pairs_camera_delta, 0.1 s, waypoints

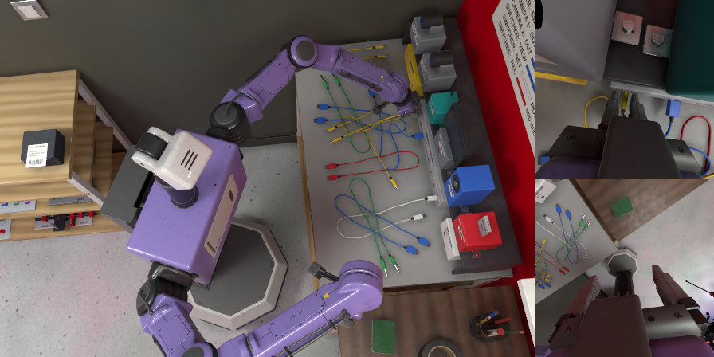R 182 268 1055, 7 35 93, -31 90 -32, 94. L 509 -234 1652, 56 26 79, 8 93 -36, 21. Base. Camera 1528, -7 -35 -93

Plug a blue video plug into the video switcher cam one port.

R: position x=-1 y=+1 z=-1 | L: position x=-20 y=-1 z=-9 rotation rx=-0.1 ry=+0.1 rz=+0.0 | base forward=+0 left=+0 turn_left=+0.0
